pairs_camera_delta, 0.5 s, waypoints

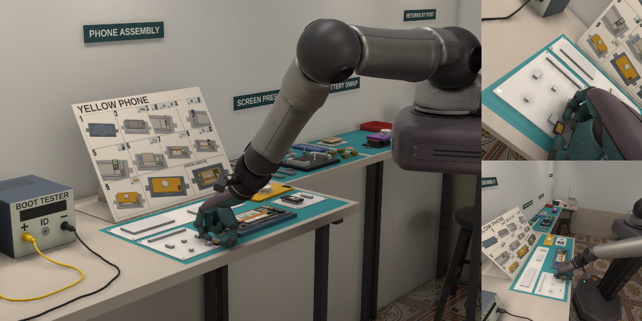R -51 180 1483, 1 97 24, -79 -14 60, 14, tips 18 27 107, 18 67 108, 6 43 74, -10 41 66, -21 39 59. Camera 525, 0 -97 -24

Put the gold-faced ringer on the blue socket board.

position x=+0 y=+0 z=+0 grip=-10 thumb thumb_x=+0 thumb_y=+5 thumb_z=+0 index index_x=+1 index_y=-9 index_z=+0 middle middle_x=+0 middle_y=+0 middle_z=+0 ring ring_x=+0 ring_y=+0 ring_z=+0 little little_x=+0 little_y=+0 little_z=+0
